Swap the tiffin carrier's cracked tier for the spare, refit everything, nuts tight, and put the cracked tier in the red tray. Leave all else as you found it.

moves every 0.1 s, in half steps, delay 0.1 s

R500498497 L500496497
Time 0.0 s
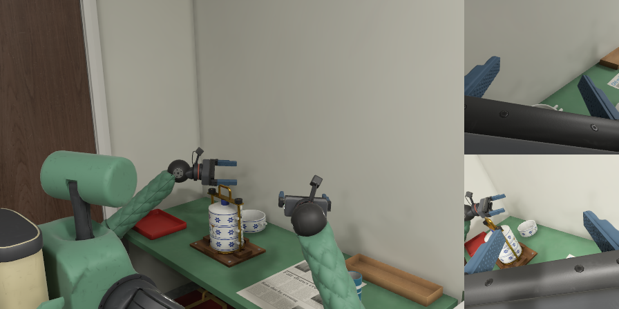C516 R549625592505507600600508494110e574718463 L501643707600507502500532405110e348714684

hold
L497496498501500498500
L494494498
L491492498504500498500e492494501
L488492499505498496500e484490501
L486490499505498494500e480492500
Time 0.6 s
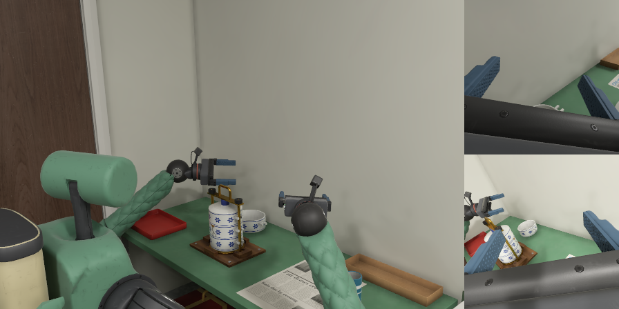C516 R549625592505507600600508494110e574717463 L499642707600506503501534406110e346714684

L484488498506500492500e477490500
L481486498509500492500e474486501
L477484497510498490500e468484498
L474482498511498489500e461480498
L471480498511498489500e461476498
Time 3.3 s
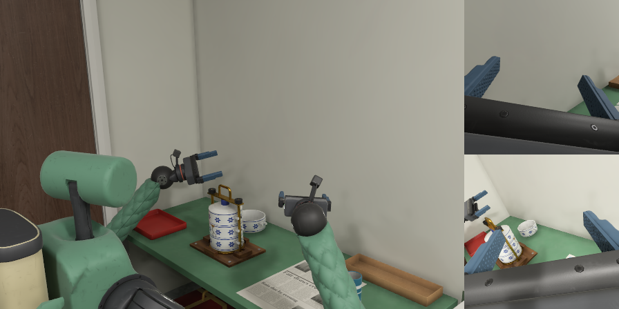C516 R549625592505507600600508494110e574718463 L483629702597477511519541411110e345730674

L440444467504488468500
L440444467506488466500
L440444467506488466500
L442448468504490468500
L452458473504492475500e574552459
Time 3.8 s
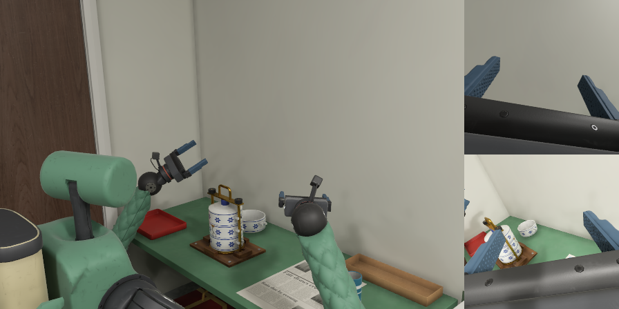C516 R549625592505507600600508494110e574718463 L467615693584449519541536416110e354746662

L467470480502494481500e579544463
L483482489e554526476
Le523508490
hold
hold
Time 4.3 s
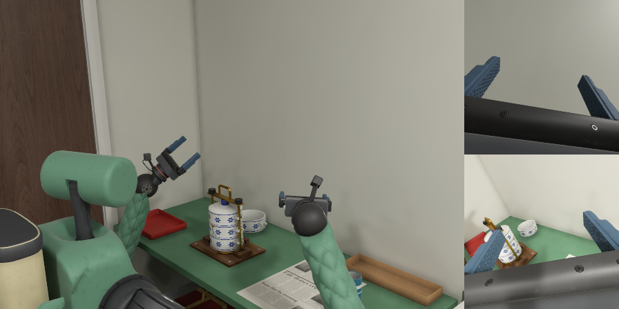C516 R549625592505507600600508494110e574718463 L461610690577440521548532418110e368755655

hold
hold
L498494496
L499494494
hold
hold
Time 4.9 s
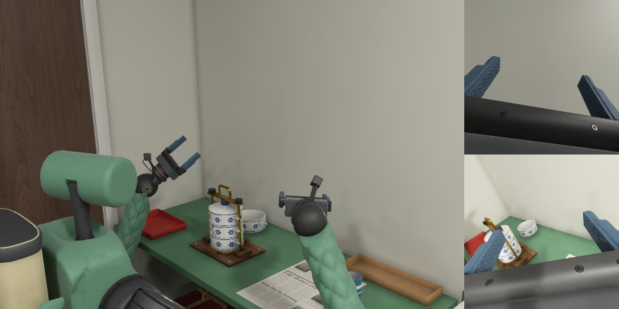C516 R549625592506507600600508494110e574718463 L461610690577440521548532418110e369755655

hold
R498496499 L498494499
R498492499 L498490499e499494502
R498484499e499490502 L498484499e497486500
R497476498e499482502 L497476498e497480498
R497470498e497478500 L497470498e498474499
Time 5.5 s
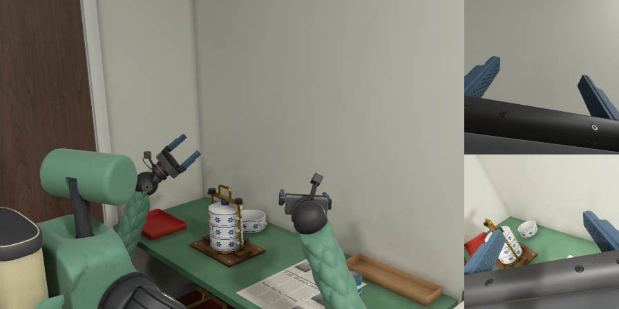C516 R549623592505507600600508494110e574716463 L461608690577440521548532418110e369754655

R498464499e496472502 L498464499e498468499
R498458499e498464503 L498458499e498460499
R498452499e500460503 L498452499e502456501
R498446499e502456507 L497446498e506454505
R500446497e502456507 L498446496e509454505
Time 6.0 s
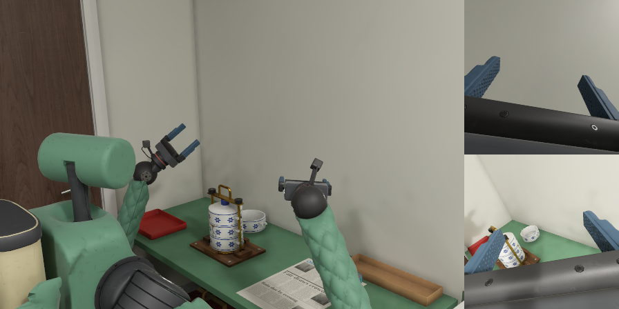C516 R549613592506507600600508494110e574706463 L461597690577440521548532418110e369744655

R498448496e501458506 L500450497e506456502
R497456498e499462502 L498458499e500460500
R498456499e499462502 L498456499e500460500
R498458499e498464503 L498458499e500460500
R498458499e496466502 L498458499e500460497
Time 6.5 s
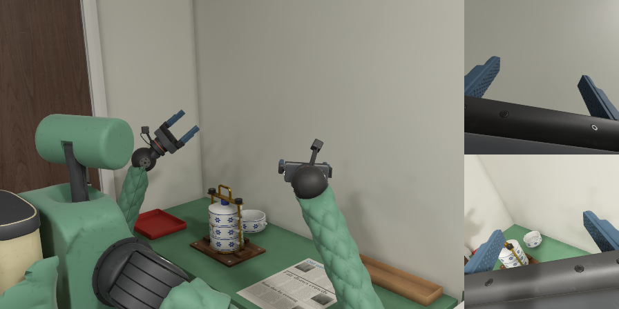C516 R549600592506507600600508494110e575694464 L461584690577440521548532418110e370732656

R497456498e497464500 L497456498e500460497
R497454498e499462502 L497454498e500458500
R498456499e499464502 L497456498e500460500
R498456499e498464503 L500456497e502460501
R498456499e498462503 L500456497e500458500
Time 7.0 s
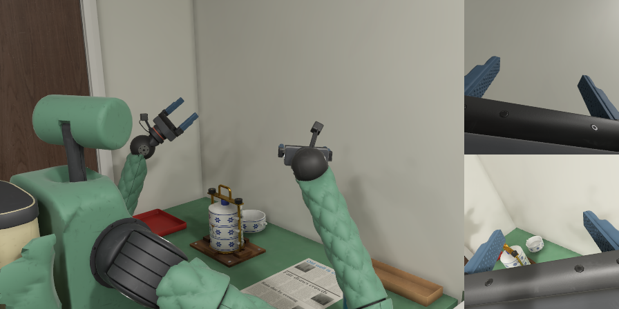C516 R549589592505507600600508494110e575683464 L461573690577440521548532418110e370720656

R498454496e499460502 L498454499e500458500
R498456496e499464502 L497456498e500460500
R498456499e498464503 L497456498e500460500
R498458499e498464503 L498458499e500460497
R497456498e498464503 L498456499e501460498
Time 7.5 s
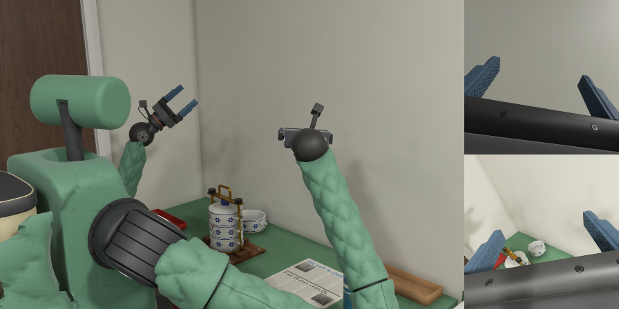C516 R549577592505507600600508494110e575671464 L461562690577440521548532418110e370709656

R497456498e498462503 L497456498e500458500
R498456499e499462502 L497456498e502458501
R498456499e498464503 L498456496e502460501
R498454499e499462504 L500454497e502458501
R497458498e497464500 L498458499e498460499
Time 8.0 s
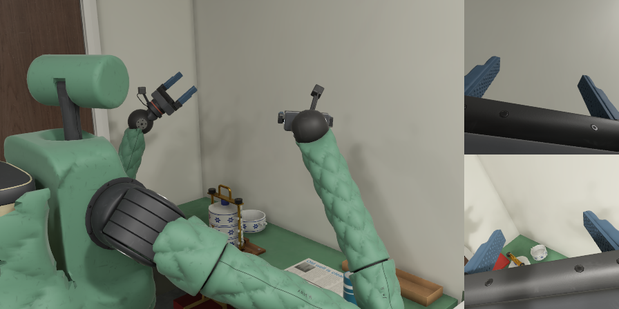C516 R549566592505507600600508494110e575660464 L461550690577440521548532418110e370698656

R498458496e497464500 L497458498e498460499
R498454496e498464503 L497454498e502458501
R498456499e499464504 L497456498e503458500
R498456499e498462503 L498456499e501458498
R498456499e498462503 L498456499e500458500
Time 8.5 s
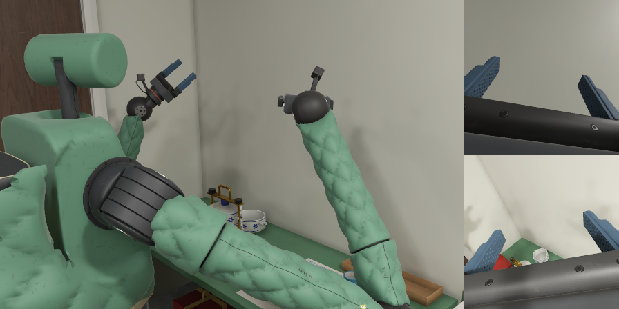C516 R549555592505507600600508494110e575648464 L461539690577440521548532418110e370686656

R497454498e498462503 L498454496e502458501
R497454498e499462504 L498454496e503458502
R497456498e498462503 L498456499e502458501
R498458499e498464503 L498458499e500460500
R498456499e498464503 L497456498e500460500
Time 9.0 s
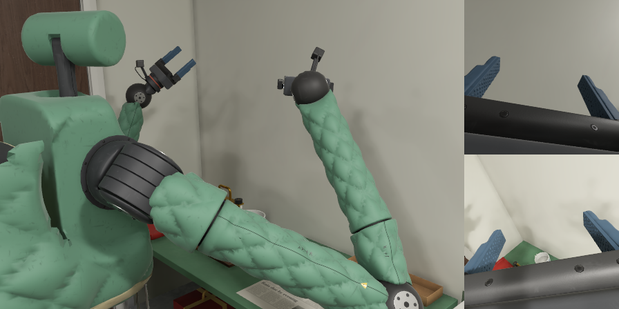C516 R549543592505507600600508494110e575637464 L461528690577440521548532418110e370675656

R498458496e496464502 L497458498e498460499
R498464496e494468498 L497462498e495462496
R497470498e494474498 L498470496e492468494
R498476499e496480502 L498476496e495476496
R498486499e498492503 L498484499e500486500
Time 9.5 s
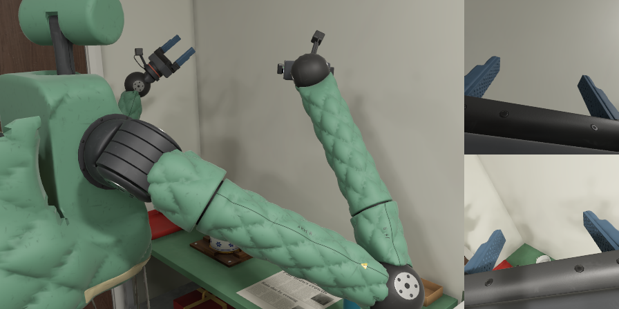C516 R549534592505507600600508494110e574627463 L461518689577440521548532418110e369665655

R498492499 Le503494502
L498494499
hold
hold
hold
B500500502
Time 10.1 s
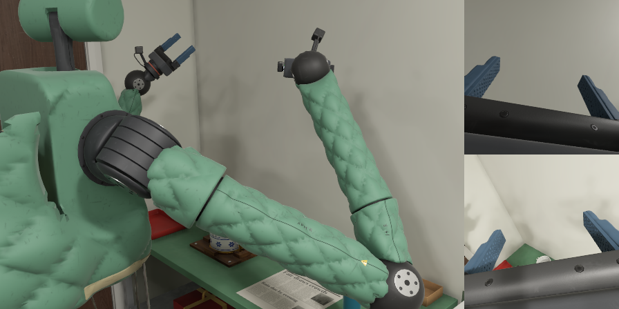C516 R549533592505507600600508494110e574625463 L461518690577440521548532418110e369663655

B500500513
R498496499 B500500529
B500500544
B500500556
B500500563
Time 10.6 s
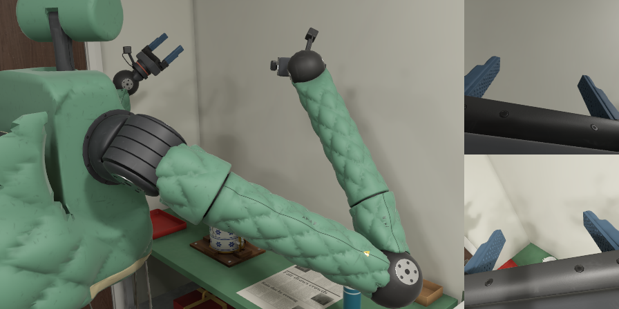C516 R542533604497507600600508502110e577625477 L447517693575440528554532422110e357663652

B500500567
B500500565
B500500557
B500500545
B500500529
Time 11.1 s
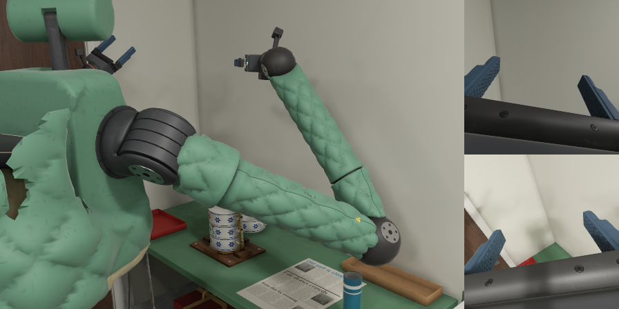C516 R516533634474507596597508525110e580625518 L402517699567440544571532437110e325663638

hold
hold
hold
hold
hold
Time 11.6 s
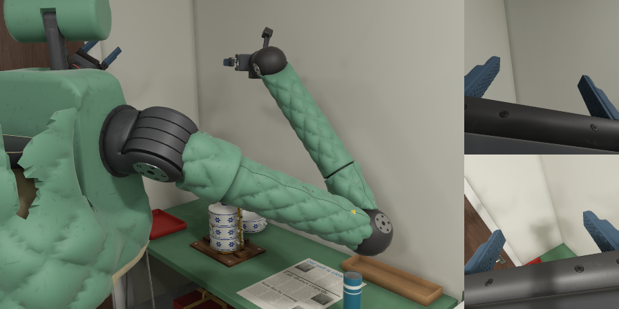C516 R510533640469507595595508530110e579625528 L393517699564440547574532441110e319663633

B500500500
R496498499
R493502502497500500500
R488510509493498502500e500496510
R482518517489496504500e502490514
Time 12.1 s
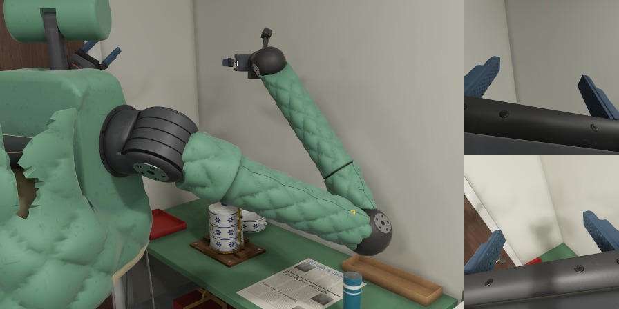C516 R509534640469508595595508530110e579625528 L392517699564440548574532441110e319663633

R475528523482494507500e503486520
R467538530478494509500e502484524
R460548535474494508500e504476528
R456556537470494507500e506470532
R455564536464494508500e506466535
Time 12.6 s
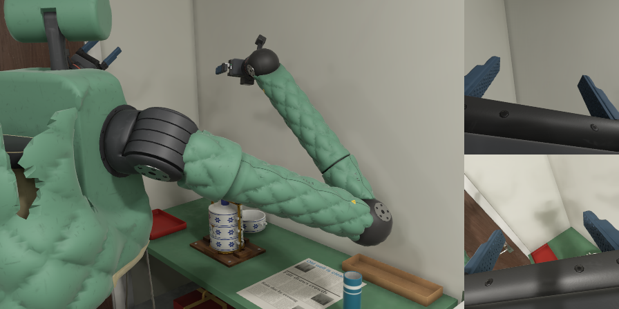C516 R502543648464522591593520532110e580620533 L393517699564440548574532441110e319663633

R452576536461496508500e505462536
R452584533458498506500e506456538
R457590530455502503500e507452540
R463596525452504503500e505450539
R471600518452508501500e505448536
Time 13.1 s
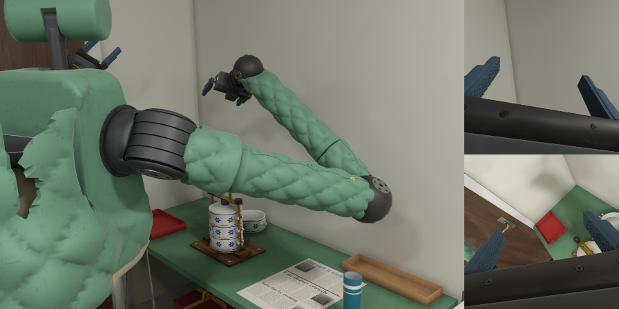C516 R489565659460552576590536523110e582609543 L393517699564440548574532441110e319663633

R479604511451510498500e503448535
R488604506451512495500e503444535
R498600499452516493500e502444534
R509596492453520492500e502444530
R520592487456522489500e502444527
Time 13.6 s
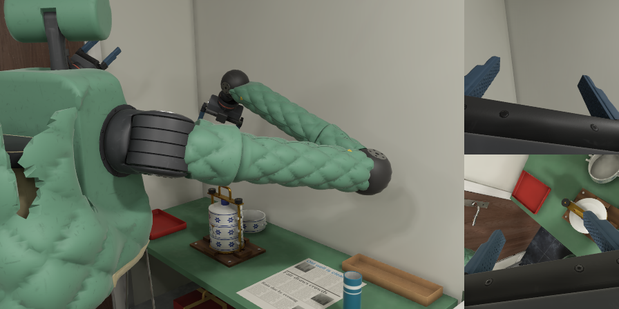C516 R484594663468581549592539495110e584593551 L392517699564440548574532441110e319663633

R528582484460520487500e501446526
R535576481463522486500e497452523
R540568478465522486500e497456520
R540556478471520485500e499454517
R541550476475520486500e498460516
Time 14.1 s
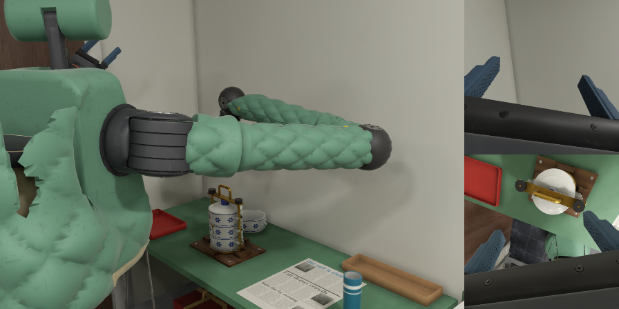C516 R492618659486597520591521465110e585579556 L392517699564440548574532441110e319663633

R540538480479518489500e497468513
R533528483483516489500e496476512 Le498496499
R527520485487512490500e496482512
R520512487490508493500e494490511
R512506491e495498509 Le500498497
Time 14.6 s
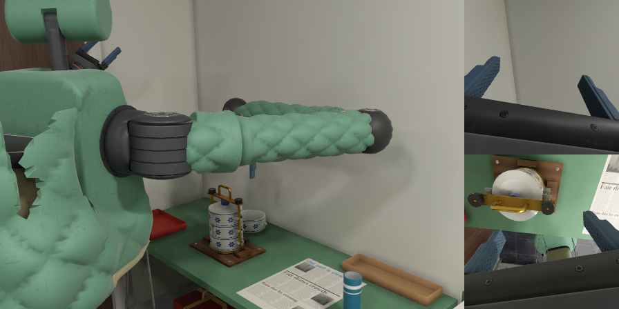C516 R502629655498600503585503448110e585569558 L392517699564440548574532441110e319663634

R505498494498502499500
R502502494
hold
hold
hold
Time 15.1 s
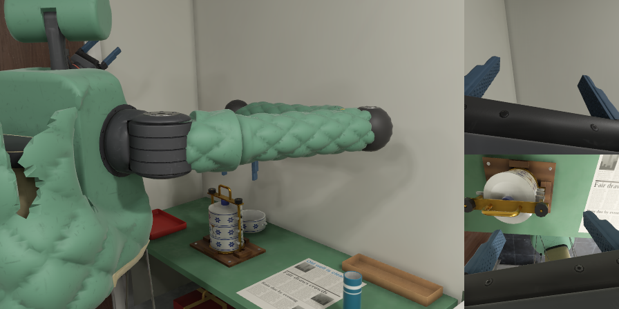C516 R503630654500600500584500446110e585568558 L393517699564440548574532441110e319663633

hold
hold
R499494494
hold
R501496496
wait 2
R500498497500500500460
